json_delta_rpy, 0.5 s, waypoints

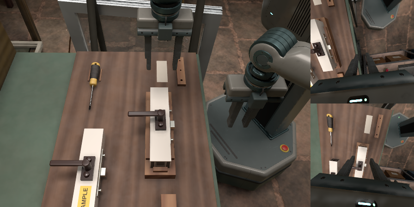R 613 -7 237, 0 0 -100, -88 48 0, 61. L 500 216 165, 0 0 -100, -88 48 0, 30. Base. Camera 905 453 790, -30 -51 -80, -87 49 2

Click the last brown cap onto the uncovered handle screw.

{"right": {"position": {"x": -4.2, "y": -8.1, "z": 7.2}, "rotation": {"roll": -0.2, "pitch": 0.4, "yaw": 0.0}}, "left": {"position": {"x": 0.6, "y": 0.9, "z": -0.5}, "rotation": {"roll": 0.0, "pitch": 0.1, "yaw": 0.1}}}
